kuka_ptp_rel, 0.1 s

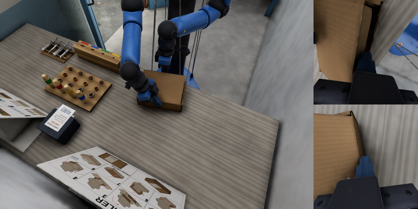R joints -13 22 63 29 -80 -81, 547 -2 68, -1 48 -88, 100 0 -2, 0. L joints -36 2 101 -4 -97 -53, 403 -2 107, 12 0 -99, -99 -2 -12, 0. Torso joints 791. Base. Camera 960 92 770, -50 -12 -86, -22 98 -1

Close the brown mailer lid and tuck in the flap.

R: GRIP(0.7)
L: PTP_REL {A1 -0.06, A2 -0.17, A3 -0.88, A4 0.00, A5 1.04, A6 0.14}
